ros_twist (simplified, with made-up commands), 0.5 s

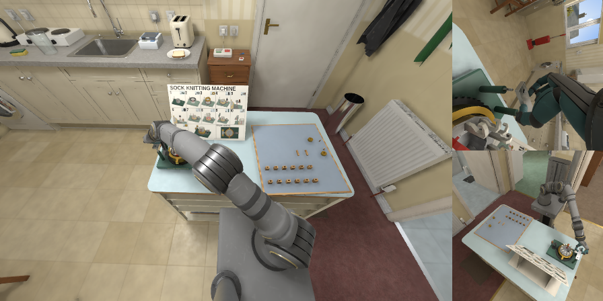R 456 497 137, 47 -1 -88, 1 100 -1, 11, tips 14 23 91, 15 55 92, 6 38 53. Base. Camera 13 162 698, 58 1 -81, 2 -100 0

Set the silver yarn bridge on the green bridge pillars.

twist: {linear: {x: -0.001, y: -0.001, z: 0.000}, angular: {x: 0.00, y: 0.00, z: 0.00}}
gripper: {position: 0.000}
thumb: {thumb_x: -0.002, thumb_y: -0.014, thumb_z: 0.004}
index: {index_x: -0.004, index_y: 0.012, index_z: 0.006}
middle: {middle_x: 0.000, middle_y: 0.000, middle_z: 0.000}
cmd_vel: {linear: {x: 0.000, y: 0.000}, angular: {z: 0.000}}
